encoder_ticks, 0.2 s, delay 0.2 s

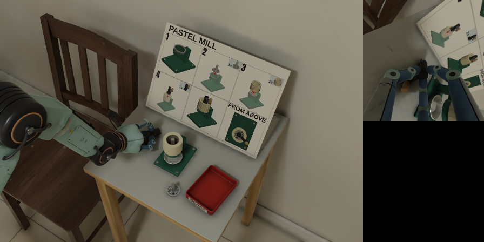R joints -8 31 116 -2 -31 58, 601 102 39, 79 15 -60, 46 -79 41, 15, tips 0 -15 146, 14 8 146, -14 7 146. Torso joints 155. Base. Camera 136 -567 1128, 42 46 -79, 74 -67 0
1953,2399,3365,2025,1693,2713,15,0,-15,146,14,8,146,-14,7,146,155,0,0,2048

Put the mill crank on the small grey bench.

1953,2398,3365,2025,1694,2713,34,0,-28,146,25,14,146,-25,14,146,155,0,0,2048
